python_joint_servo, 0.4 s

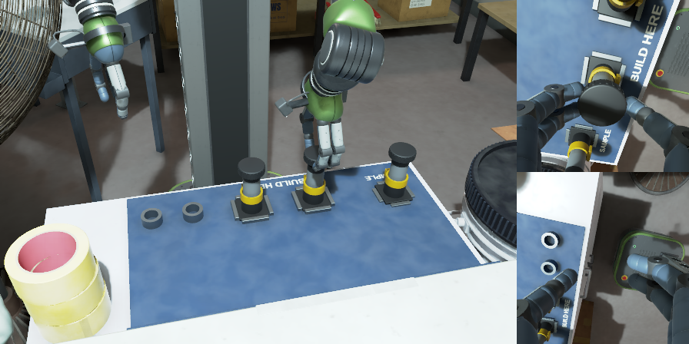R joints 16 -17 115 23 -65 143, 410 -275 197, 0 0 -100, -96 -29 0, 51, tips 0 -35 145, 12 33 146, -12 34 147. L joints -16 31 43 16 -110 23, 536 63 118, 1 -1 -100, -99 -12 -1, 40, tips 0 29 145, 12 -27 146, -12 -28 146. Torso joints 821. Base. Camera 1228 -201 663, -76 17 -63, 22 98 0
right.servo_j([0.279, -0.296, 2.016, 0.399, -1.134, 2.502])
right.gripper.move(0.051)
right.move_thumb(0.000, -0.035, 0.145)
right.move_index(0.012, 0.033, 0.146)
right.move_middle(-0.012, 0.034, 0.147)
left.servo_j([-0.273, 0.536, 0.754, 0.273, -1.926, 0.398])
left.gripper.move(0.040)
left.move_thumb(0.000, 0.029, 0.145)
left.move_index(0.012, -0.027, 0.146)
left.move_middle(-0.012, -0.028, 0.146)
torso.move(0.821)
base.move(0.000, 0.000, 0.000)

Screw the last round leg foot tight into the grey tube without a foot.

right.gripper.move(0.052)
right.move_thumb(0.000, -0.035, 0.146)
left.servo_j([-0.399, 0.535, 0.750, -0.324, -1.903, -0.491])
left.gripper.move(0.025)
left.move_thumb(0.000, 0.019, 0.143)
left.move_index(0.012, -0.020, 0.145)
left.move_middle(-0.012, -0.018, 0.143)
